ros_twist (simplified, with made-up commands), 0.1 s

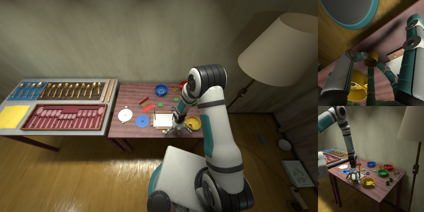R 406 179 37, -2 -10 -100, 94 34 -5, 31, tips 0 -24 147, 108 -35 133, 14 19 147, -13 18 147, -105 -34 136. Base. Camera 9 211 967, 51 17 -84, 32 -95 0

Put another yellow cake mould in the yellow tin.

twist: {linear: {x: 0.012, y: -0.019, z: 0.088}, angular: {x: 0.00, y: 0.01, z: -0.04}}
gripper: {position: 0.016}
thumb: {thumb_x: 0.000, thumb_y: 0.000, thumb_z: 0.000}
index: {index_x: -0.021, index_y: 0.007, index_z: 0.017}
middle: {middle_x: 0.000, middle_y: 0.000, middle_z: 0.000}
ring: {ring_x: 0.000, ring_y: 0.000, ring_z: 0.000}
little: {little_x: 0.000, little_y: 0.000, little_z: 0.000}
cmd_vel: {linear: {x: 0.000, y: 0.000}, angular: {z: 0.00}}
